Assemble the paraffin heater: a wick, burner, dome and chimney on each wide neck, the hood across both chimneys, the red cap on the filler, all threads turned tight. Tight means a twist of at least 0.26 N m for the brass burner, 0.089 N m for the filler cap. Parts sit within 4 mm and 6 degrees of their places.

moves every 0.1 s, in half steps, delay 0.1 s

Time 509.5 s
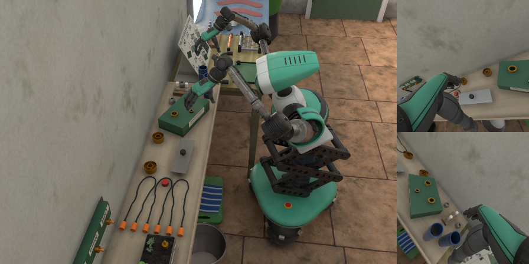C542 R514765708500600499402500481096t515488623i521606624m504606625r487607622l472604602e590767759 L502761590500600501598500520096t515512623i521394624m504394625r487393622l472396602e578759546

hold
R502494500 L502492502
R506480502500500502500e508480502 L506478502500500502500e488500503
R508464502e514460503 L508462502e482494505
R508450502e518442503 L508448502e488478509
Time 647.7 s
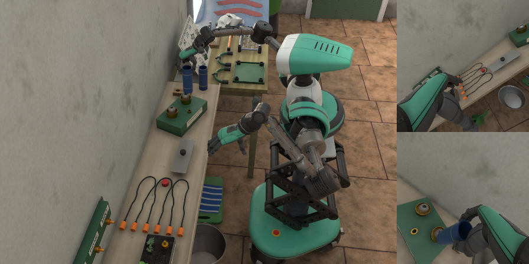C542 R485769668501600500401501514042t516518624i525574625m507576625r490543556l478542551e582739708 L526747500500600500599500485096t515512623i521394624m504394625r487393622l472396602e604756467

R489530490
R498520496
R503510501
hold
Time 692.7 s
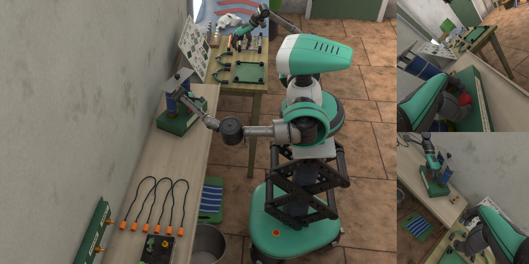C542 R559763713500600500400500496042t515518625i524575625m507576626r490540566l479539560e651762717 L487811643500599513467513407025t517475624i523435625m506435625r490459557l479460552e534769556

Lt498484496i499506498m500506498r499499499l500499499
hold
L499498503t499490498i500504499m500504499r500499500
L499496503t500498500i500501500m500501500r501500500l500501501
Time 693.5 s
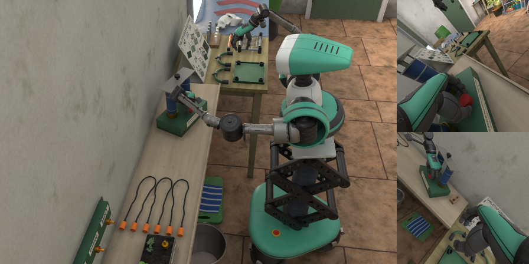C542 R559763714500600500400500496042t515518625i524575625m507576626r490540566l479539560e651762717 L487810643499599514465513407029t517478625i524434625m506434625r491458556l478459551e534769556

L502498499500432500500t499505499i500493500m500493500r500501502l501500502
L505500498502424499500i500493500m500493500r500501504l501500503
L505500498500424500500t499502500l500501503
L504500500500426500500r500501506l500501505
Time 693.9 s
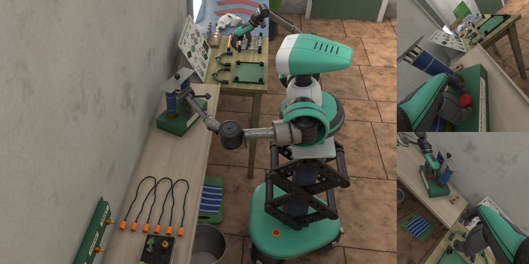C542 R559763713500600500400500496042t515518625i524575625m507576626r490540566l479539560e651763717 L487810643494599512506512401039t516482624i524428625m506428625r491459558l478460553e532768542

L503500503502424499500t499498500e500484489
L503500503500420500500r500500504l501500504
L501500502501414502500r500500502
L499498503501406502500r500500502
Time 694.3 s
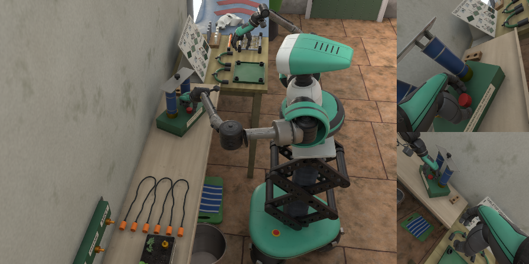C542 R559763714500600500400500496042t515518625i524575625m507576626r490540566l479539560e651762717 L487810643488599506564512424040t515481624i524426625m506425626r491460564l479461559e532762540

L497498503500398500500
L497498503498394501500
L497498503498394501500e525498618
L499498503498394501500
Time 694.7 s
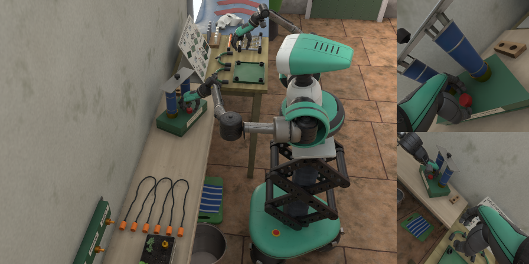C542 R559763714500600500400500496042t515518625i524575625m507576626r490540566l479539560e651762717 L487810643487599499597512478040t515481624i524426625m506425626r491460566l479461559e533762554

L500496500498410501500
L504500498497450499500
L504500498497484499500
hold
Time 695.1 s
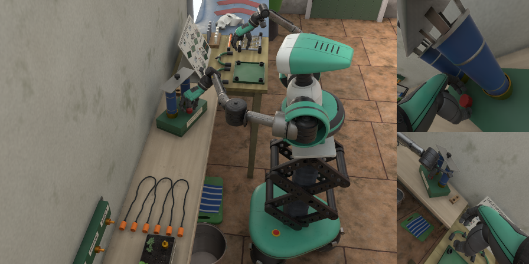C542 R559763714500600500400500496042t515518625i524575625m507576626r490540566l479539560e651762717 L487810643490599491592513537040t515481624i524426625m506425626r491460566l479461559e540763574

hold
L500500500
Lt500499500i500502500m500502500
Lt500495500i500505500m500506500
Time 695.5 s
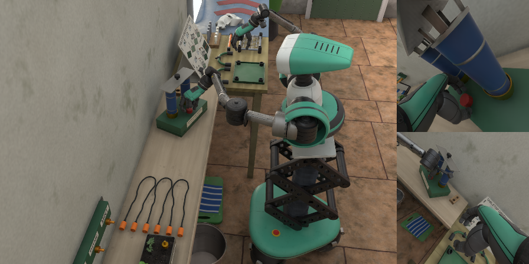C542 R559763714500600500400500496042t515518625i524575625m507576626r490540566l479539560e651762717 L487810643490599490592513537040t515481624i524426625m506425626r491460566l479461559e541763575

L501502497500502500500
Lt500496500i500505500m500506500
L499502498500502500500t500496500i500505500m500506500
L500500500500502500500t500496500i500505500m500506500
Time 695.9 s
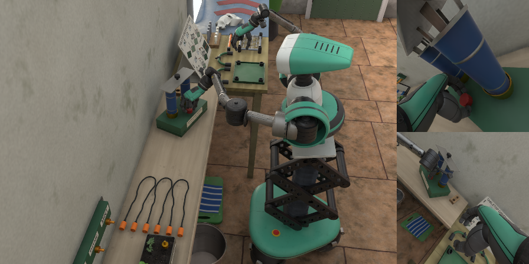C542 R559763714500600500400500496042t515518625i524575625m507576626r490540566l479539560e651762717 L487810643490599490592513537030t515476624i524431625m506431626r491460566l479461559e540763575

L500500500500502500500t500501500i500505500m500501499
L500502500500502500500t500497500i500501500m500502499
L502502499500506500500t500491498i499503499m500505498r499499499l500500499
L502504499500536500500t501484496i499505498m500508497r500500497l500500497
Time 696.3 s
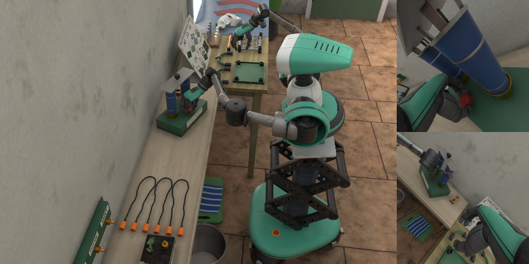C542 R559763714500600500400500496042t515518625i524575625m507576626r490540566l479539560e651762717 L487810643490599491593513535028t515477625i524435626m506434625r491460566l479461559e540763574

L502504499499576498500t501484496i499507498m500509497e462492405
L503504497499598498500t501484496i499508498m500510497r500500497
L503504497501602497500r500500497l501499498
L503504497501602497500l501499498e485504397
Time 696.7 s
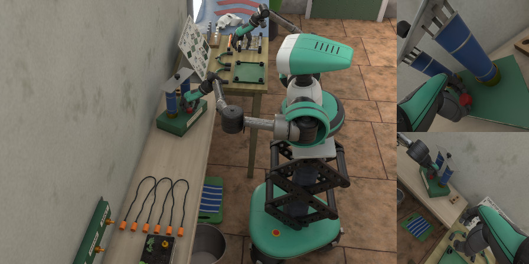C542 R559763713500600500400500496042t515518625i524575625m507576626r490540566l479539560e651762717 L487810643486599495599513490025t515474624i524435625m506434625r491460563l479460557e534762558

L503506497501602497500r500500497l501499498
L503506497501596497500r500500497l500500498e497500435
L501506497501586497500
L501506497502578499500t502485496r500499498l500500498
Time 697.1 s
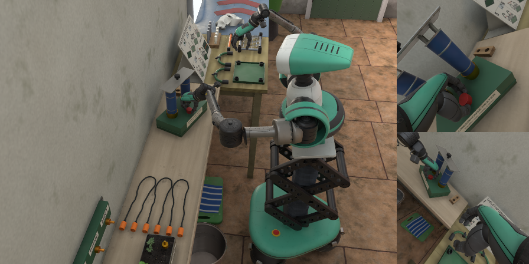C542 R559763713500600500400500496042t515518625i524575625m507576626r490540566l479539560e651762717 L487810643488599506561512421025t515474624i524434625m506434626r491460559l479459554e532763539

L499506498502576499500
L497504499499576498500
L498504501499576498500r499499499l500499499
L498504501502576499500
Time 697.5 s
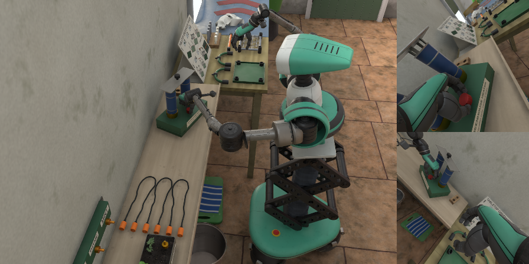C542 R559763713500600500400500496042t515518625i524575625m507576626r490540566l479539560e651762717 L487810642492599511516512402025t516474624i524435625m506434626r491459558l479459552e532767540

L497504499502576499500
L500504500502554499500t500484496m500508497r500499499
L501504502499524498500
hold
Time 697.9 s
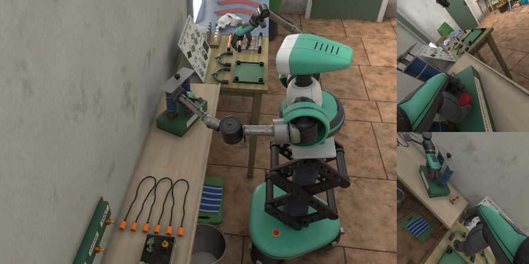C542 R559763714500600500400500496042t515518625i524575625m507576626r490540566l479539560e651762717 L487811642499599514468513406025t517475624i524435625m506435625r490458557l478458552e534770554

hold
L500502500500500500500t499485496i499506498m500507497r500499499
L500500500500498500500t499493499i500503499m500503499
L500498500t500501500i500499500m500500501r500501500
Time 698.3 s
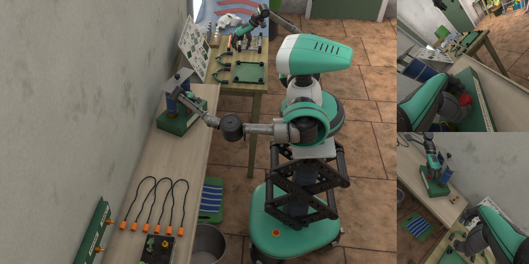C542 R559763713500600500400500496042t515518625i524575625m507576626r490540566l479539560e651762717 L487811642500599514465513407025t517475624i524435625m506435625r490458556l478458551e534769556

L500496500500492500500m500499500r500501500
L500498500500466500500t500501500i500498500m500498500e492498449
L502500499500438500500t500501500i500498500m500498499
L504500498500424500500t500503500i500496500m500496500
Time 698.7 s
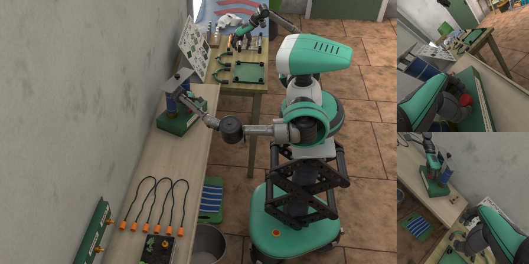C542 R559763714500600500400500496042t515518625i524575625m507576626r490540566l479539560e651762717 L487810643497599513482512402029t516477625i524433625m506433626r490458556l478458551e533769546

L504500500500424500500t499506500i500492500m500492500r500501502l500501501
L505500502502426499500t499504500i500494500r500501506l500502505
L506500504502424499500t499501500m500496500r500501505l500501504e499482483
L503498503500420500500l500501503
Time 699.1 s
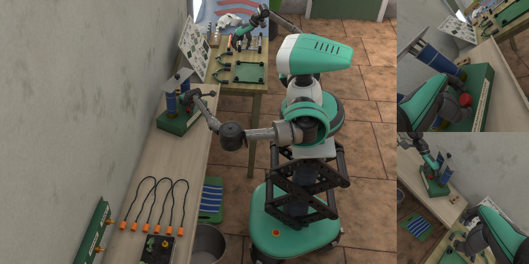C542 R559763713500600500400500496042t515518625i524575625m507576626r490540566l479539560e651762717 L487810642491599510530512405040t516482625i524426625m506426626r490459558l478460553e532764538

L501498502500416500500r500500505l500500502
L499498503501408502500
L497498503499400503500l501500502
L497496503498396501500
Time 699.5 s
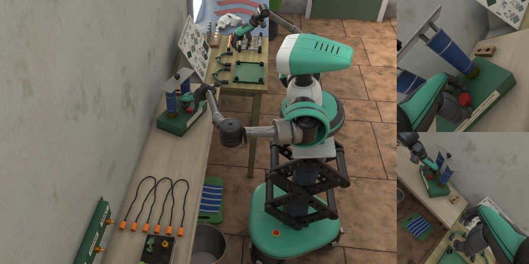C542 R559763713500600500400500496042t515518625i524575625m507576626r490540566l479539560e651762717 L487810643487599504580512441040t515481625i524426625m506425626r490460565l478460557e532763543

L497496503498394501500l500500502
L498498501498394501500
L501498502498404501500l500500501e545498620
L503498501498442501500
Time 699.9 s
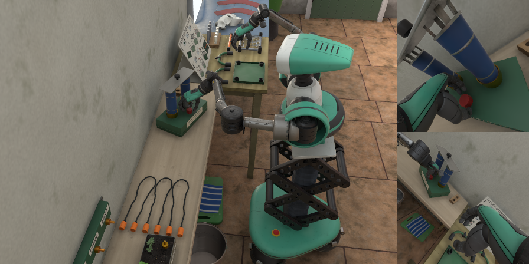C542 R559763714500600500400500496042t515518625i524575625m507576626r490540566l479539560e651762717 L486810643488599494598513512040t515481625i524426625m506425626r490460566l478460559e536763565

L502498499498478501500
hold
hold
hold
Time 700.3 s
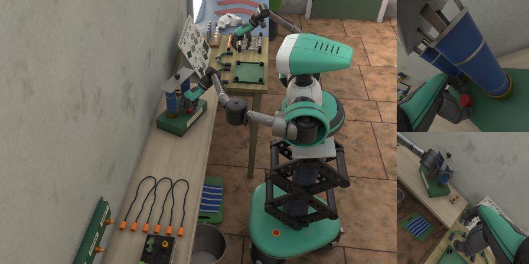C542 R559763713500600500400500496042t515518625i524575625m507576626r490540566l479539560e651762717 L487810643490599491592513538040t515481625i524426625m506425626r490460566l478460559e540763575

Lt500499500m500501500
L502500499t500494500i500505500m500505500
L502502499500502500500m500505500
Lt500495500i500505500m500505500
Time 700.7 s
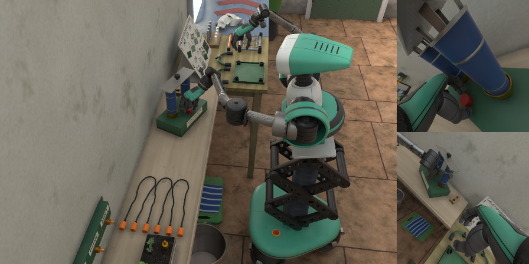C542 R559763714500600500400500496042t515518625i524575625m507576626r490540566l479539560e651762717 L487810643490599490592513537038t515480625i524427625m506427626r490460566l478460559e540763575

L502502499500504500500t500495500i500505500m500506500
Lt499500500i500505500m500505500
L500500500499502498500i500505500m500501500
L500502500499502498500t500495499i499501500m500502499
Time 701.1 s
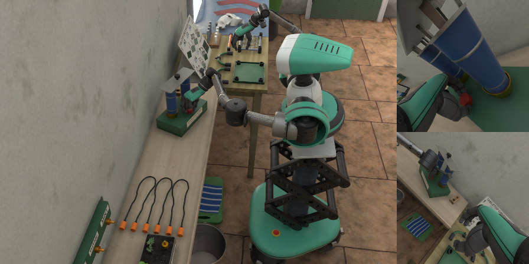C542 R559763714500600500400500496042t515518625i524575625m507576626r490540566l479539560e651762717 L487810643489599491593513535028t516475625i524433626m506432626r490460566l478460559e540763574

L502502499500508500500t501487497i499503499m500505498r500500498l501500499
L504502498500536500500t501482495i499505498m500508497r500500497l501500497
L501504497502564499500i499507498
L501504497501578497500i499508498m500509497r500500497e468496405
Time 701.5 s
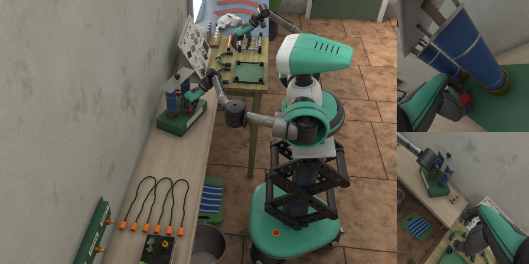C542 R559763714500600500400500496042t515518625i524575625m507576626r490540566l479539560e651762717 L487811643488599492598513518025t516473624i524433625m506433626r490460564l479460557e536763565

L501502497499580498500r500500497l500500498
L502504499500574500500l500500498
L502504499502568499500r500500497l500500498
L502504499501566497500l500499498
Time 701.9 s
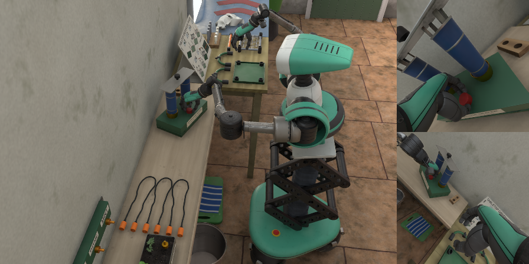C542 R559763713500600500400500496042t515518625i524575625m507576626r490540566l479539560e651762717 L487811643486599498594513469025t515473624i524433625m506433625r491460561l479460555e533763551

L502504499501564497500r500499497l500499498e498502451
L502504499501564497500
L502504499499566498500l500499498
L502504499500566500500t502485496r499499499
